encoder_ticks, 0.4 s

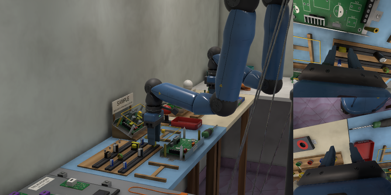R joints 17 -6 120 0 -114 -23, 370 -305 119, 0 0 -100, -9 100 0, 45. L joints -10 2 96 0 -99 15, 447 152 41, 0 0 -100, -8 100 0, 38. Torso joints 750. Base. Camera -392 1637 650, 49 -84 -24, -86 -50 -1
2244,1978,3410,2050,755,1792,45,1935,2076,3142,2048,926,2215,38,750,0,0,2048

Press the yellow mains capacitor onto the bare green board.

2244,1978,3410,2050,755,1792,45,1935,2076,3139,2048,929,2209,0,750,0,0,2048
